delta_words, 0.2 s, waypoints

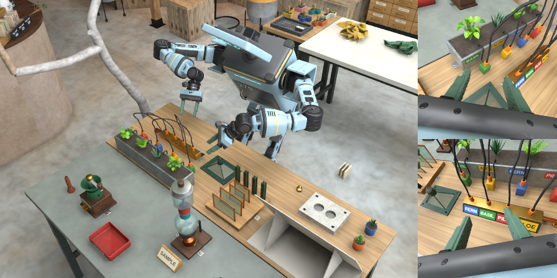R -167 1280 1660, -21 66 -72, -96 -1 27, 60. L -55 1268 1388, -75 66 3, 4 0 100, 60. Base. Camera 1445, -3 66 75, 100 5 0

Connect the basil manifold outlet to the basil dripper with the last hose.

R right 2 up 6 away 5 tipaway 0 L right 4 up 7 near 1 tipaway 0 B500500500
